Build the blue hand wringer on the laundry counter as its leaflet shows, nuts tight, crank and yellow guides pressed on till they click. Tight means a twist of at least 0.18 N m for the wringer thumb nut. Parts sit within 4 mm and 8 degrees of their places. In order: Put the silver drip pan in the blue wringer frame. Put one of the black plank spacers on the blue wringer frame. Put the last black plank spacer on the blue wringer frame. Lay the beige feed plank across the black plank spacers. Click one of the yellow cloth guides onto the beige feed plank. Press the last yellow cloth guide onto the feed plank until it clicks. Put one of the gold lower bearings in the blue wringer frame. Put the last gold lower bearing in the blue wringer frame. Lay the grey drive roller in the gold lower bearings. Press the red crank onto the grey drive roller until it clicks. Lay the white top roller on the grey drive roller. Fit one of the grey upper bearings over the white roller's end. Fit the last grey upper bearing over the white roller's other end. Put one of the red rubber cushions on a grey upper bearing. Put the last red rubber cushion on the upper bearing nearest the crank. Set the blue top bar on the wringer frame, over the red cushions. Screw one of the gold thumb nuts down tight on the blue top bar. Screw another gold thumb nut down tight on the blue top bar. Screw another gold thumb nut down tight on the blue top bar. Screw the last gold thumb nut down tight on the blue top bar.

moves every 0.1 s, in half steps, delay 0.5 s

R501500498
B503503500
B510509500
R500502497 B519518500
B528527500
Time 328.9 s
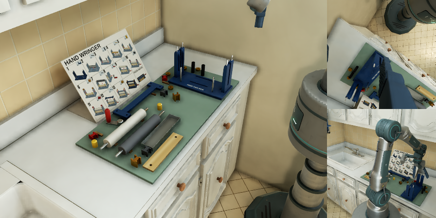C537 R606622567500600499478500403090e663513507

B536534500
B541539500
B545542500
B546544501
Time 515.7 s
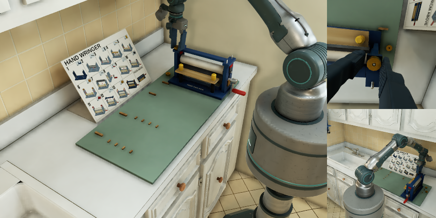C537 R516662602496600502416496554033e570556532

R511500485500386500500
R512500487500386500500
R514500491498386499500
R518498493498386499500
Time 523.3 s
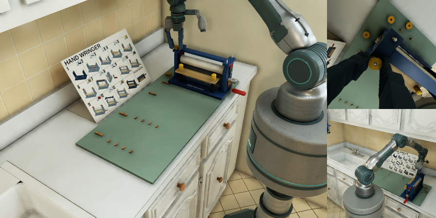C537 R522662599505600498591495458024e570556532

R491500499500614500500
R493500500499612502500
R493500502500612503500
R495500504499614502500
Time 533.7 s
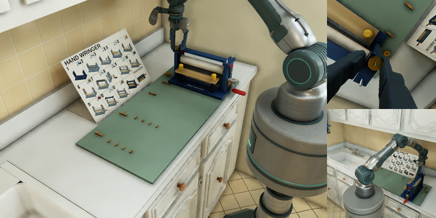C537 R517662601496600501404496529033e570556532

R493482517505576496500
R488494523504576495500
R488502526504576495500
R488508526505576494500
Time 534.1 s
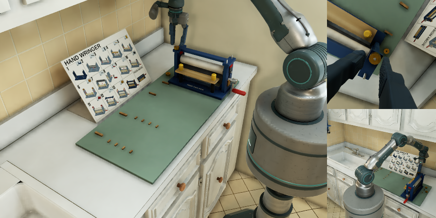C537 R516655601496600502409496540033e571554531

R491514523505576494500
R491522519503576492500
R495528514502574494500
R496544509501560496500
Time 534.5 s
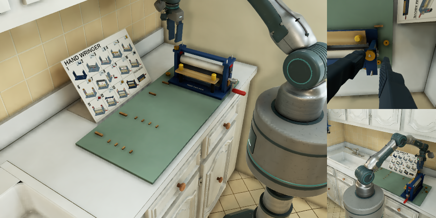C537 R514652606503600506450496587033e568558532

R496568509500534497500
R495590506501514498500
R498600503
R500600500
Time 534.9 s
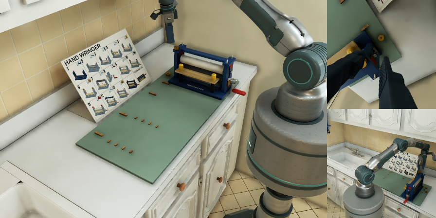C537 R512656611511599504505496600033e562570537

R501600498
R501586498
R501560498
R502534497
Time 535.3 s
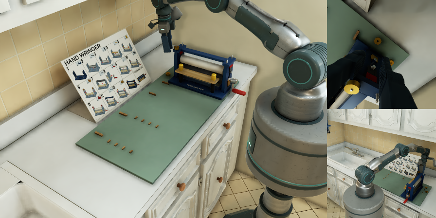C537 R511673613514599502521495598033e559584541

hold
R502502497500500500500
R501498498
hold
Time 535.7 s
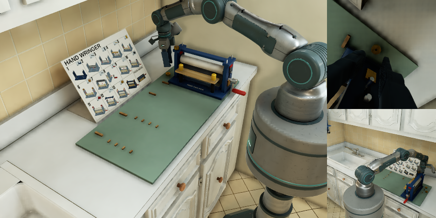C537 R511691613514599502521495598033e557594543

hold
R501516498
R501534498
R502544497
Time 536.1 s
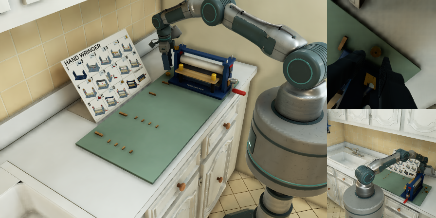C537 R511693613514599502521495598033e557595543

R502542497500500503500
R501532496
R501522496
hold
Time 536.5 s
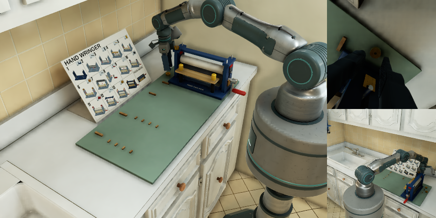C537 R511696613514599502521495598033e557596543

R501502496
R502500497500500500481
hold
R501500498
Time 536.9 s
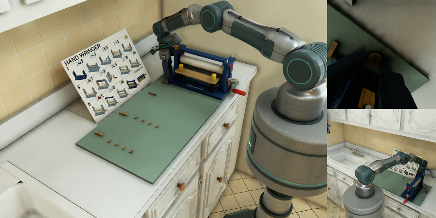C537 R511704613513599502521495598033e557602544

hold
hold
hold
hold
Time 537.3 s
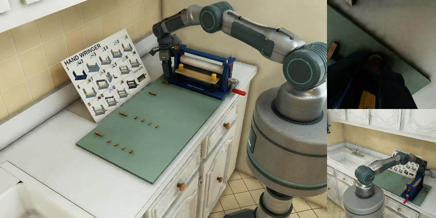C537 R511704613513599502521496598024e557603544

hold
R498472496
R490444490
R468426476
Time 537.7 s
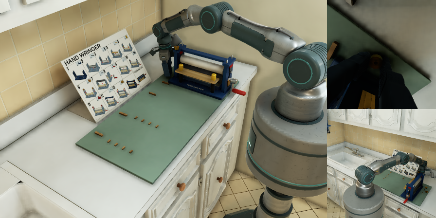C537 R510704613513599502521496598024e557603544

R447426461
R434426455
R437424454
R458428452500492500500
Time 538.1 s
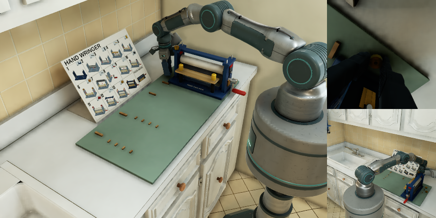C537 R509699612512599502521495598024e556598543

R482430450500478500500
R510444455500456500500
R531462468500436500500
R545476476498426499500
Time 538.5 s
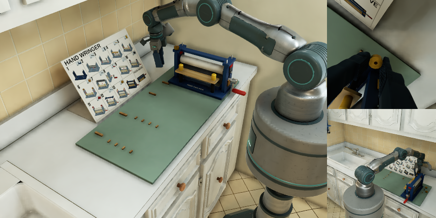C537 R497683604513599502521495598024e551592537

R550480479500424500500
R549484481500424500500
R551484480500424500500
R551486480498424499500
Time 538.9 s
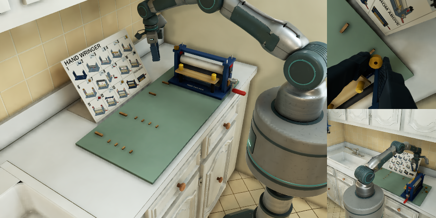C537 R497671595512599507490495599024e553573530

R550484479498424499500
R549486481498424499500
R551484480500424500500
R551484480500424500500
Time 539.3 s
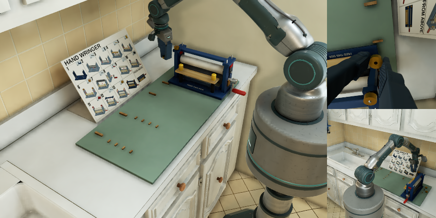C537 R507668592506599512438495578024e561557525

R550484479498424499500
R550486479498424499500
R551486478498424499500
R551486478498424499500
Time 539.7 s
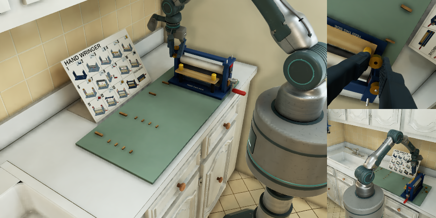C537 R518665588499599513405495531024e570546522

R550486479498424499500
R550486479500424500500
R551486478500424500500
R554486477498424499500
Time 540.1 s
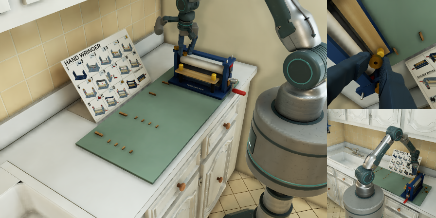C537 R528662584492599510403495475024e578538519

R553486479498422499500
R551486478498422499500
R552486476501424498500
R554486477501424498500
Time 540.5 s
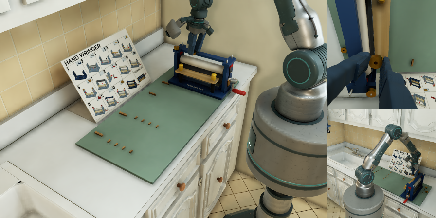C537 R539659580487599504432494427024e586533517

R554486477500424497500
R553486479498424499500
R554488480500424500500
R556488481501424498500
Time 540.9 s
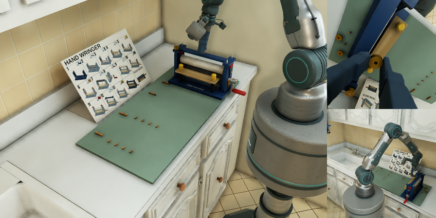C537 R550656575487599497483494402024e592530515

R556488484501422498500
R555490488500422497500
R558494495500424497500
R556496501501424498500
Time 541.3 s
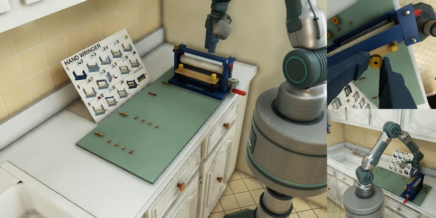C537 R561653571490599490539495408024e598527513

R557498507500424500500
R553500512501428498500
R548504515501434498500
R535504513501448498500
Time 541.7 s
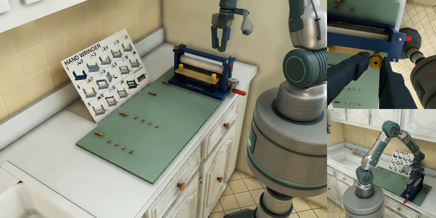C537 R573651569497599486583495445024e601525512

R523504509501466498500
R512502504503484500500
hold
R501500498500500500500
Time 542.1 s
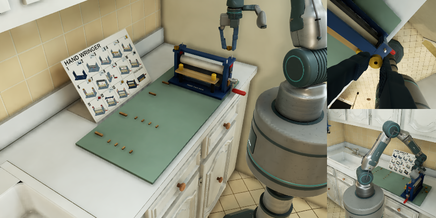C537 R584651572504599487600495495024e604525513

hold
R500500497
hold
hold
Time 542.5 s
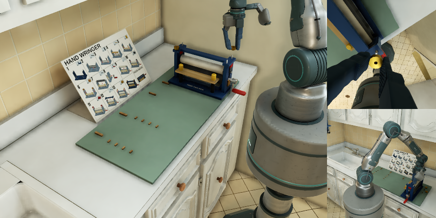C537 R587651574507599488599495511024e605525513

R501518496
R501534496
R501534496
R501522498
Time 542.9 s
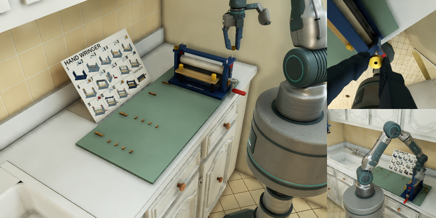C537 R587651574507599488599495511024e604526513

R502516497
R501516498
R500516497
R501516496502508501500
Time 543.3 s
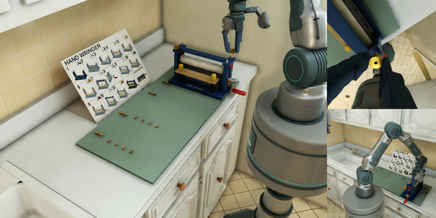C537 R587656573507599488599495511024e604527515

R499510492502548501500
R497504488500592500500
R494502488499614502500
R491502489499618502500
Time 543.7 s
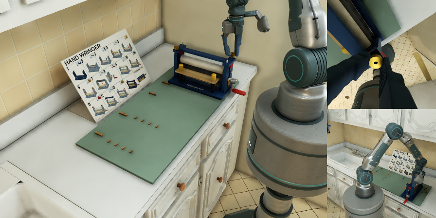C537 R587660574507599488599495511024e603529518

R490502490499618502500
R489502495499618502500
R488502496499618502500
R488502499499618502500
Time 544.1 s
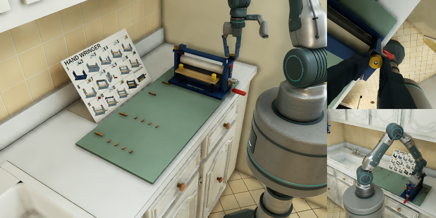C537 R586661572499599487589495456024e604528518

R490502503499618502500
R492502504500618500500
R492502507500616500500
R497502508500614503500
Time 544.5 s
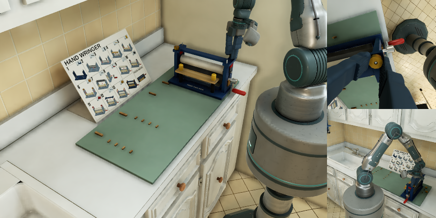C537 R583661571490599492522494403024e606527515

R499502509500608503500
R501502508502604501500
R504502508500602500500
R505502506500602500500
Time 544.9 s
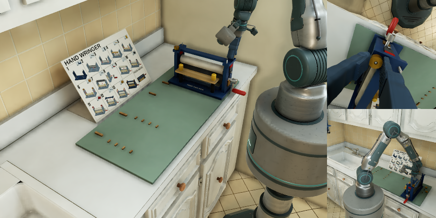C537 R581661572488599502439495421024e606525512

R508502506502604501500
R509502504502606501500
R512502504500608500500
R513502502500612500500
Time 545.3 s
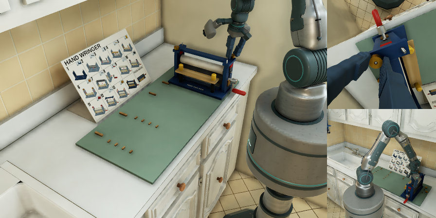C537 R580661575494599510401495488024e604524511

R514502501500616500500
R515502496500618500500
R515502493500618500500
R514502491500618500500
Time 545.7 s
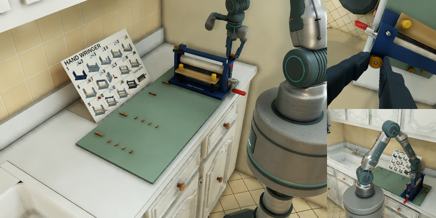C537 R582661577504599512422495563024e602525512

R513502489500618500500
R509502487500618500500
R508502486498606499500
R504500491498564499500
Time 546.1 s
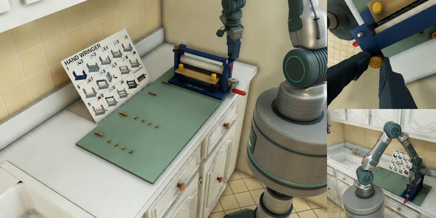C537 R585661577511599504499496600024e600527515

hold
hold
hold
R501500496500500500500
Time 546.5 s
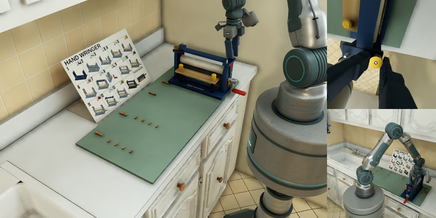C537 R586661575511599495574495567024e601529517

R501502498502500501510
R502502501510500507500
R502502507519492514500
R499502509515452513500
R493500510505410506500
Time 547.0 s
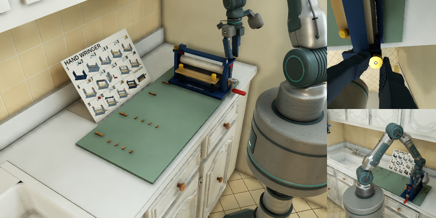C537 R587661575511599493580495560024e601529518

R487500508502388501500
R486500502502386501500
R487500498502386501500
R485500497502386501500
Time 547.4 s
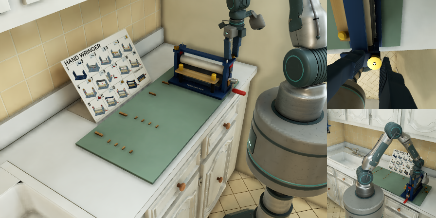C537 R586662576504600503571496570034e604527515

R486500495500384500500
R487500491500386500500
R489500487502386501500
R492500484500386503500
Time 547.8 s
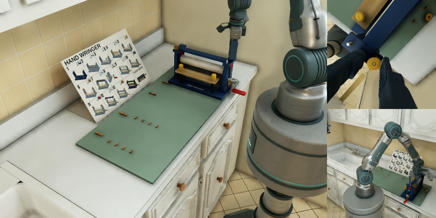C537 R583662578499600504495496600034e603527515

R497500483499386502500
R500500483500386500500
R501500481500386500500
R503500482500386500500
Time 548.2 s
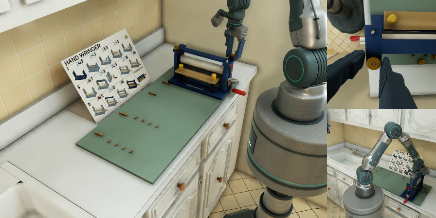C537 R580662576496600503421495561034e603527515

R507502483500386500500
R511502485500386500500
R514500488498386499500
R516500492498386499500
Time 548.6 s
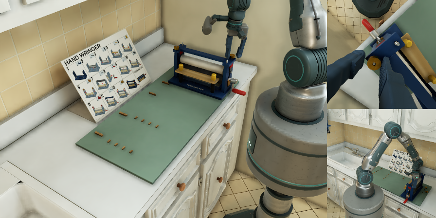C537 R580661573495600499402495481034e603527514

R516500495500386500500
R518500496500386500500
R516500499500386500500
R513500502500394500487
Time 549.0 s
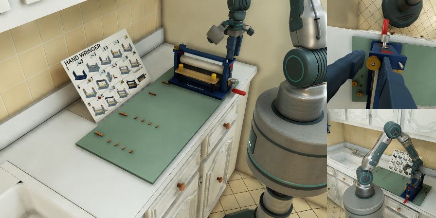C537 R582662571498600495450495413034e603526514

R508500503501434498500
R500500503501484498500
R496500499498544499500
R493502492498592499500
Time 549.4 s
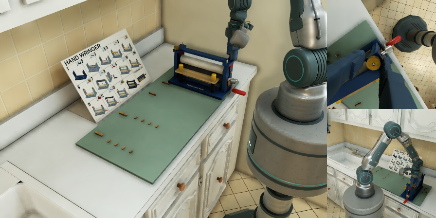C537 R585661570501600495533495406034e604526514

R489502495500612500500
R488502496500616500495
R488502499500616500500
R489502502500614503500
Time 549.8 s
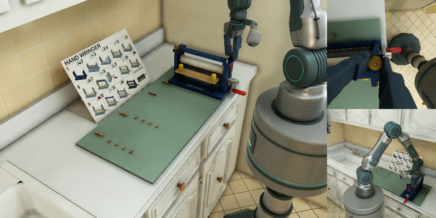C537 R585661571502600495548494412024e603527515

R492502504500614503500
R494502505502614501500
R497502508500614500500
R499502509500614500500
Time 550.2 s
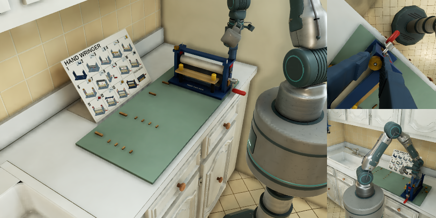C537 R583661571500600494476494403024e603527515

R500502510500614500500
R503502510502614501500
R506502509502614501500
R509502509500614500500
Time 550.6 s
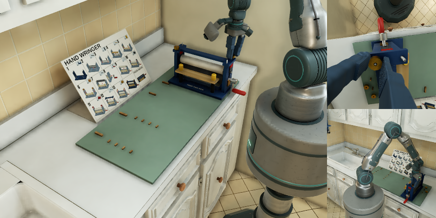C537 R580661573495600497407495464024e603527515

R511502505500614500500
R512502504501614498500
R513502502501614498500
R516502499501614498500
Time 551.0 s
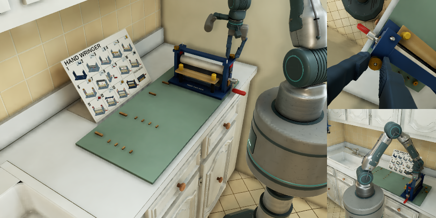C537 R581661576495600501412495547024e604527515

R515502496500614500500
R515502493500614500500
R514502491498614499500
R513502489498606499510
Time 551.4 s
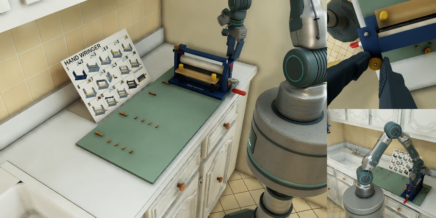C537 R583662577498600504478496598024e604527515

R510502493498566499509
R507502498498516499500
R499500504500456500500
R492500507500410500500
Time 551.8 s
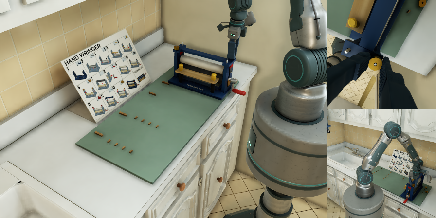C537 R585662577502600504560495580024e604526514

R488500506500390500500
R485500504500386500500
R486500499502386501500
R487500498502388501500
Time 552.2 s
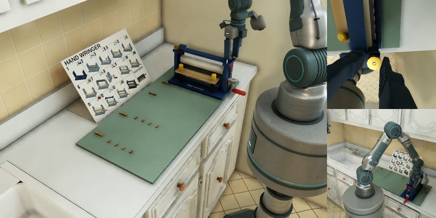C537 R586662577503600503571496570033e604527515

R488500493502388501500
R487500491502386501500
R489500487502386501500
R492500487500388500500
